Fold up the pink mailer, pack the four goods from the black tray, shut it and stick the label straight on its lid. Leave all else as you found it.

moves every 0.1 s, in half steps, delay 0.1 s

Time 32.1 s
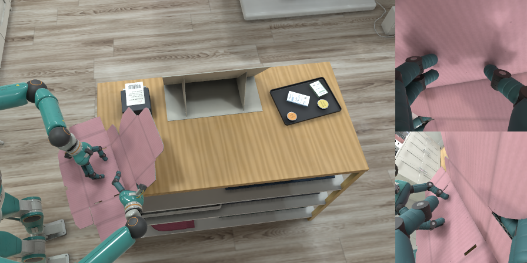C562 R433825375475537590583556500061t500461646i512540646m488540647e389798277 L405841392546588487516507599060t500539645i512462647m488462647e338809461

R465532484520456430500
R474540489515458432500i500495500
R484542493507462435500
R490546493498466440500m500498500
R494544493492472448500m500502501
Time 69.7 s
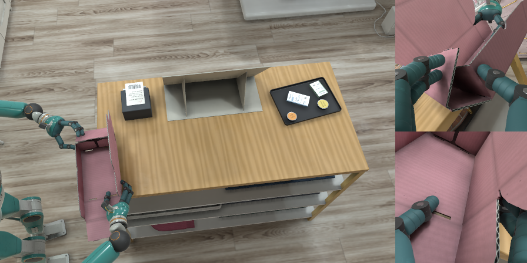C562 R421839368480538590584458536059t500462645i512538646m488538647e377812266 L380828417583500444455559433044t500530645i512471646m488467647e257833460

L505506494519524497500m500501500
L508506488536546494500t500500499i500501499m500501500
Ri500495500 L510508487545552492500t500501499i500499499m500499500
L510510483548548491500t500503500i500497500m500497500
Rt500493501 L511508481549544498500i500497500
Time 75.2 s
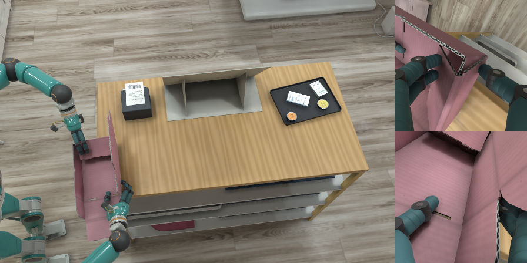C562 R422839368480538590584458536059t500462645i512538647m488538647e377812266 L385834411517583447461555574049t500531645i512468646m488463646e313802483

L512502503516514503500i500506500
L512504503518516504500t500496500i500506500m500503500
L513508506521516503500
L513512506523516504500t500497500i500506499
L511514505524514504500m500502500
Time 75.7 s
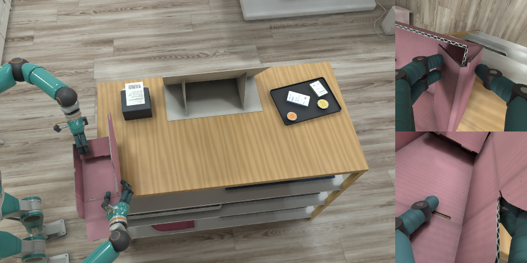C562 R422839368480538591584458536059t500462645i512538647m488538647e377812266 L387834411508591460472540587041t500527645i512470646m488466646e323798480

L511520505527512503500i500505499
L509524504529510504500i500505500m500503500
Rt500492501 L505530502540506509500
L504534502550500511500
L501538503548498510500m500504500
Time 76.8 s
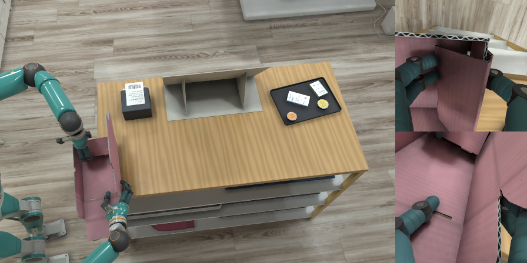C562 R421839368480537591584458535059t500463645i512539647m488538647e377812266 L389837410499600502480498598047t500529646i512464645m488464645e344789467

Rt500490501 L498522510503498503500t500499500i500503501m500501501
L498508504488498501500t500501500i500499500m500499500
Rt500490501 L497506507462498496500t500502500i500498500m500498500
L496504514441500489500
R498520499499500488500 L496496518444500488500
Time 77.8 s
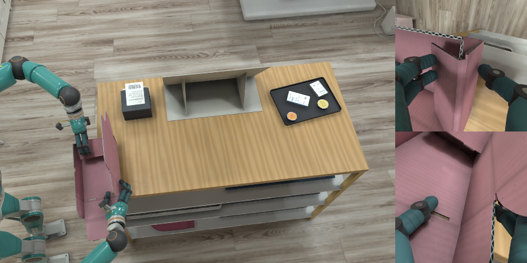C562 R421838368483538591580451535060t500461645i512538647m488538647e376812265 L388834412508590457481544588053t500531646i512461645m488461645e324796480

R501522498499500493500i500496499
hold
Li500502500
Lm500502500
L502506501
L502506501499500502500
L502506501
Li500502500
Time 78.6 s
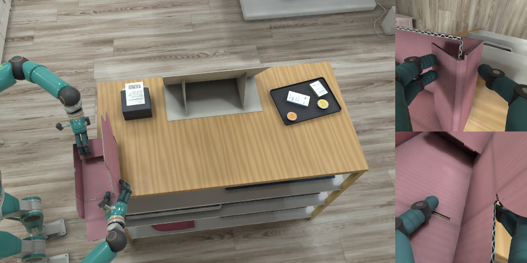C562 R421838368483538591579451535060t500461645i512538646m488538647e376812264 L388835412508590457481544588052t500531646i512462645m488461645e324796480

hold
Ri500495500
Rt500492502 L497504501489490500500
L487504501469470497500i500502500m500502501
L477500503460454497500
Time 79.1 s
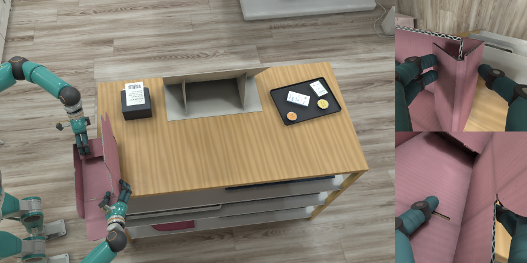C562 R421838368483538591580451535059t500462645i512538647m488538647e376812264 L388835412509588454478547586052t500531646i512462645m488461645e322797481

Rt500492501 L472494505464446502500
Ri500494499 L476490500483444508500m500503500
L483488494511446520500i500502500m500503499
L488484488526446531500i500503500m500504499
Rt500491500 L493486486521444531500
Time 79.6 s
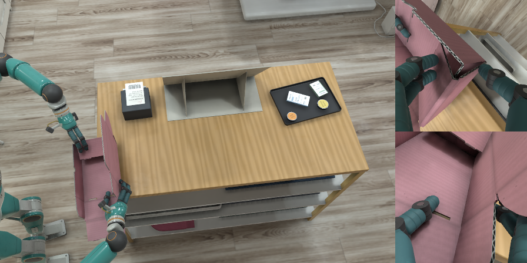C562 R421838368483538591579451536059t500462646i512539647m488538647e376812264 L382833411530580448441558556053t500532646i512464645m488460646e306798487

L499492487511444525500m500504499
Ri500494499 L505500489500448511500m500504499
L513504490495456498500
Ri500494499 L518506495502468496500
L521504498509476500500m500503500
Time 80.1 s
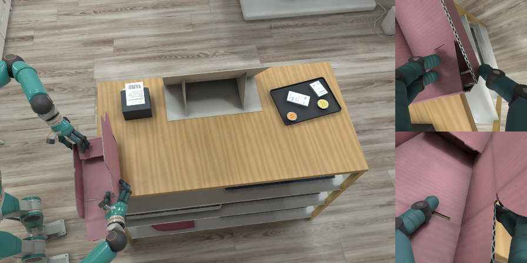C562 R421838368483538591579451535059t500462645i512538647m488538647e376812265 L382830408536588470413544524050t500531646i512466645m488462645e316798483

L522502499511484505500
Ri500493499 L520502500508490506500m500502500
L514502502505494504500t500496500
L508504501t500494499m500500501
hold
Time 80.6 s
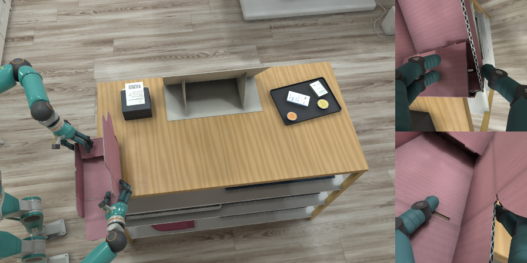C562 R421838368483538591580451535059t500462645i512539646m488538647e376812264 L385830408537591481410540516053t500535646i512466645m488464644e324798479

Lt500493499m500499501
Lt500492499
L508504497503486499500t500492499m500499501
L510504487506460496500t500491499
L512502479513440501500e570512441
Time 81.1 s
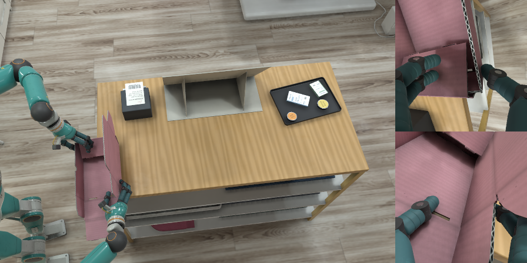C562 R421838368484538591580451535059t500462645i512539646m488538647e376812264 L385831408538591484409540512052t500534646i512466645m488462645e325799478

L515500476520430509500t500492498e603474428
L520500480524432520500t500492498m500501499e610438425
Ri500492500 L521498483519436531500m500501499e597426425
L516496488512452527500e565440443
L509498495505476513500t500496499m500502500e529470474
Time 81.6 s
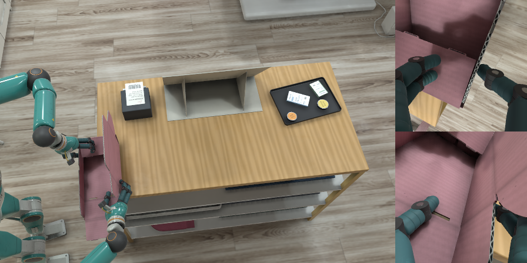C562 R421838368484538591580451535059t500462645i512538646m488538647e376812264 L388831403525595521412531465049t500529645i512466645m488460645e349790460

Rt500491500 L504500500500492504500
hold
Lt500496499m500502500
L504506500501500503500m500502500
L505512498505502504500e506492492
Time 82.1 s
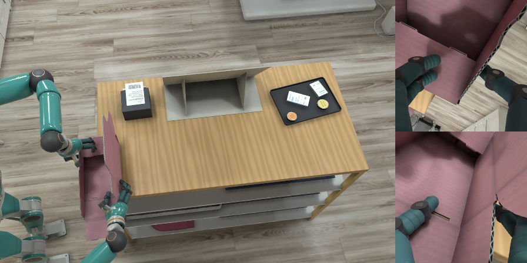C562 R421838368484537591580451534059t500462645i512538647m488538647e376813264 L388830403517595526414527457050t500530645i512466645m488461645e353786457

L505518498505500509500e511484490
Rt500491501 L505520498502494516500m500502501e511480490
L506522501498490519500t500497500m500503501e511478490
L506524505497490521500e510478493
L506528507496492523500t500497500e507482494
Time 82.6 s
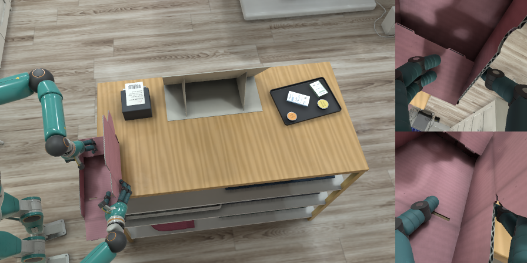C562 R421838368484537591580450534059t500462645i512538647m488538647e376812265 L389831402509595531413523455050t500530645i512466645m488460643e356780454

Rt500491501i500492499 L505532509496492524500t500497500m500504503e506484496
L504536511494492524500e503490497
L501540512492492523500m500504505e499502502
Ri500491499 L498540514492494518500t500495499m500503506e497510507
Rt500490501 L496540514t500494499m500502507e492516512
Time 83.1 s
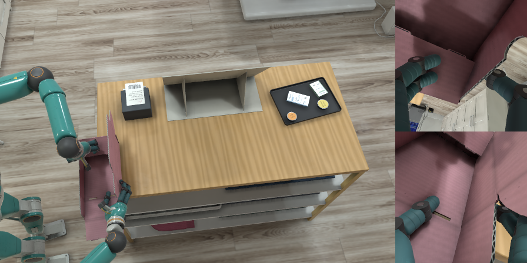C562 R421838368484537592580450534059t500462645i512539647m488538647e376813265 L390831402494594533413512451052t500533646i512466645m488462641e359773449

Ri500490499 Lm500502508
Lt500493498m500501508
Lt500492498m500501508
Rt500489501 L496542514488494512500m500500508
Ri500489499 L496542514487494510500t500491498m500500509
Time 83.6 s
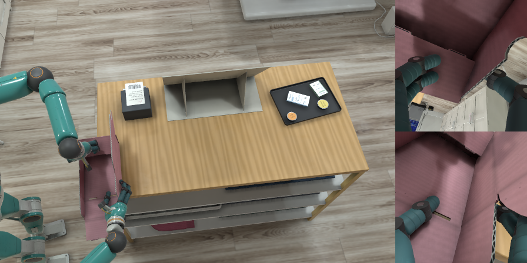C562 R421838368484537591580450534059t500463645i512539647m488538647e376813265 L390831402494594535413512452052t500533646i512466645m488463642e359772449

R502522501497498497500 L493542515470502489500
R502522501495498502500 L490542513448512464500m500499508
R505502504498500499500 L505504504501500503500t500490498i500501500m500499507
Rt500488501 Lt500490498m500498506
Lm500499502
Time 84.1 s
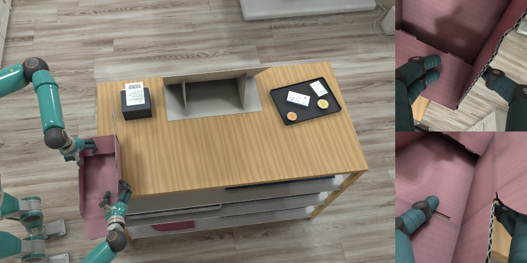C562 R421838369483537591581453534059t500460646i512536647m488538647e376813265 L389831402508596527413520456049t500530645i512466645m488463648e356772455

Rt500493500
Rt500495499i500497499 Lm500501499
Rt500497500i500496500m500499500 Lt500495499m500501498
R501512498t500503500m500496500 Lt500497499i500499500m500500497
R499520497t500506499i500495499m500494499 L501506503495496502500t500498499m500499497e497494507
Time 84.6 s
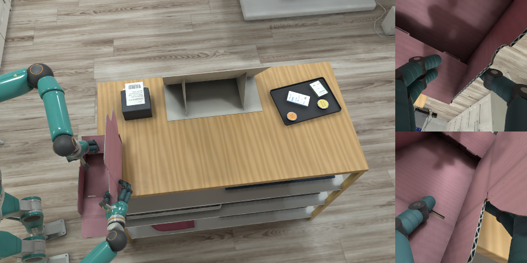C562 R422838369484537591581452534061t500457646i512532646m488538647e376812265 L390831402501595531412516454047t500528645i512467645m488460649e358772452

R501526498i500496499m500496499 L503506503491498500500m500500497e494484513
Rt500502500m500498500 L503506503486500496500t500499500m500501498
Rt500497501i500495500 L505506504481500494500t500500499e478494534
Rt500495501i500496500m500501501 L505508504475500491500t500500499m500501499
Rm500502500 L505508502474500490500t500500499
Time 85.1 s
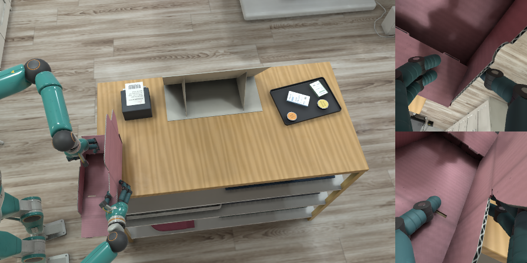C562 R421839369483537592581452534052t500465645i512534646m488533646e376813265 L390831402504597523413515452049t500529645i512466645m488461645e355769456

Rt500494501i500497500 L504510500476498496500t500499500
L506510496480498500500t500499501
Rm500501500 L505512494
L505514494
Rt500493501 L504516495m500499502
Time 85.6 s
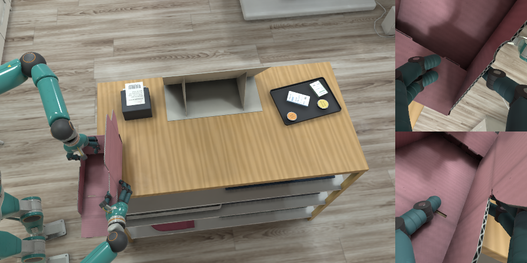C562 R421839368483537592581452534053t500465645i512534647m488535646e376813265 L391831402509599507414511450051t500532646i512466645m488462644e350771464

Ri500497500m500501500 L503516499m500498502
R503518499499500497500 L502518501
L504520502
L504520502
hold
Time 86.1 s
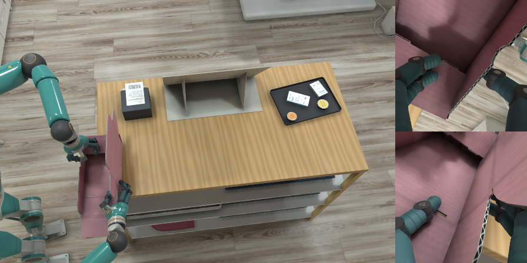C562 R421839368483536592581451534053t500465645i512534647m488536646e376813266 L391832401509599507414512450051t500532646i512466645m488462644e350771463

Lt500497500m500497503
Lm500496503
L500518504497504503500t500505500i500494500m500490503
L497518507496516505500t500509499i500493500m500487503
L492518512497530507500t500511499i500494501m500485503
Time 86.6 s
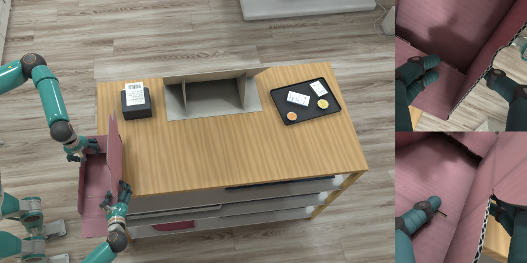C562 R421839368483536592581451534053t500465645i512535647m488536646e376813266 L391832401510599507413512453054t500534646i512464645m488462645e350771463

L488518517497542507500t500507500m500484503
L487516520497552507500m500483503
L489516526497558507500m500482502
L491516531499562508500t500499500m500483501
L494516532499566508500e475494526
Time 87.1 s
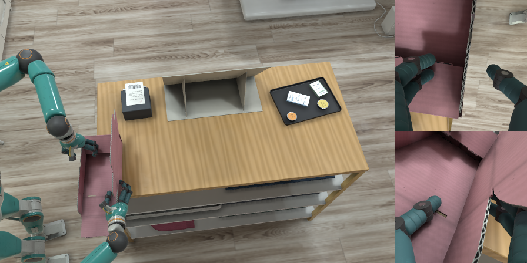C562 R421839368483536592581451534053t500465645i512535647m488536646e376813266 L387832404511599502401511496069t500543646i512459646m488454647e346771468

L500514535499568508500
L503510532499568508500m500496500
L505506528499568506500m500502500
L508504526499570506500m500506500
L513502525499568506500m500509500
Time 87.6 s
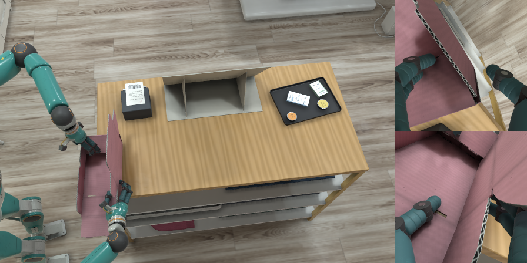C562 R421839369483536592581452534053t500465645i512534647m488536646e376813265 L387834412507600497418507557075t500542645i512459646m488441647e340769474

L514504522499566506500m500510500
L515504520498562504500m500511500
L514504517498560504500m500510500
L517504516501556503500m500510500e506494496
L515504511501548503500m500509500
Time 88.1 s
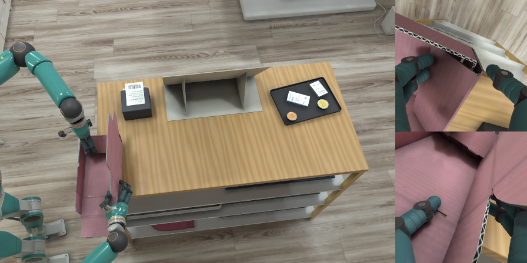C562 R421839369483536592581452534053t500465645i512534647m488536646e376813265 L391834416501600494464506593071t500542645i512457646m488450647e339770475

L513504510501536503500i500504500m500509500
L509502509502526501500
L506504507502516501500i500506500m500508500
Li500507500
Li500508500
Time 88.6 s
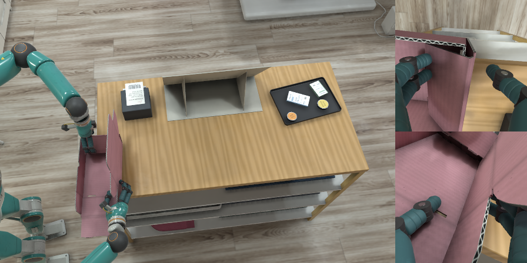C562 R421839369483536592581452534053t500465645i512534647m488536646e376813265 L393833417499600494490506599071t500542645i512455646m488453646e341769474

Li500509500m500507500
Li500510500
L502504505502500501500t500494500i500502500m500503500
L503502503504502500500t500488500i500501500m500501500
L503500503506502501500t500488500i500500501
L504500500508500501500t500488500i500501500m500501500
L504500495511500500500t500497500m500502500
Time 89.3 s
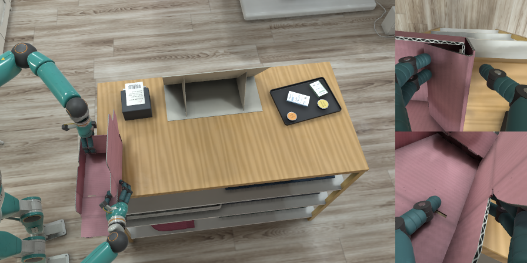C562 R421839369483536592581452534053t500465645i512534647m488536646e376813265 L393833418498600496491504600062t500531646i512453647m488452646e341769473

L503500493511500500500t500498499i500506500m500506501
L502500495511500500500i500505500m500505500
L502500495511500500500t500496499i500507500m500507500
L503500493510500502500
L502502495510498502500i500505500m500506500
